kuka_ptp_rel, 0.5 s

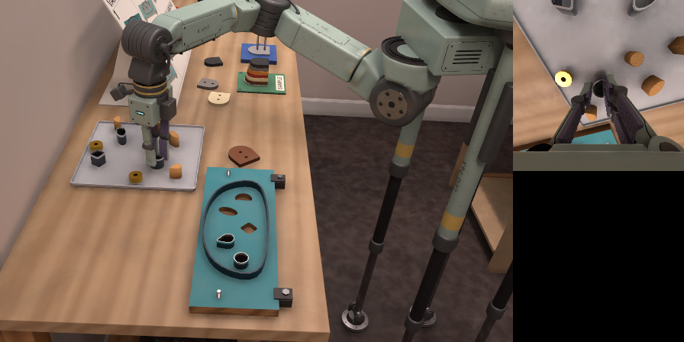R joints 46 106 -85 93 -73 94 78, 757 20 37, 1 1 -100, -51 -86 -1, 20. Torso joints 584. Base. Camera 740 936 687, -17 -78 -60, -98 17 6

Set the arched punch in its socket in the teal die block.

PTP_REL {A1 -0.24, A2 1.66, A3 1.50, A4 -1.48, A5 1.61, A6 1.75, A7 -0.60}
GRIP(12.1)
